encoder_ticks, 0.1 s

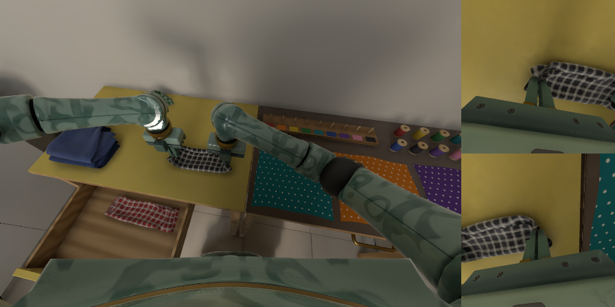R joints 55 6 -64 87 87 -124 118, 452 14 786, 2 4 -100, -16 -99 -4, 3. L joints 88 41 -105 99 101 -80 75, 482 199 788, 0 -3 -100, -15 -99 3, 5. Torso joints 284. Base. Head 0 58. Camera 157 0 1305, 53 0 -85, 0 -100 0
2679,2115,1314,3040,3040,639,3394,3,3047,2514,856,3169,3194,1136,2900,5,284,0,0,2048,2047,2707

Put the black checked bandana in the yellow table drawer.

2708,2108,1304,3043,3096,592,3436,2,3072,2516,853,3187,3215,1107,2926,0,285,0,0,2048,2047,2707
